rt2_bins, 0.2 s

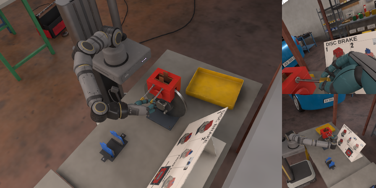R 509 -207 268, -7 91 -42, 100 8 0, 5, tips 12 31 104, 19 49 105, 3 48 105. Base. Camera 895 -592 993, -48 42 -77, 76 64 -12

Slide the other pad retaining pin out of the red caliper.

0 128 125 128 128 128 128 238 127 117 132 130 136 131 128 132 130 128 128 128
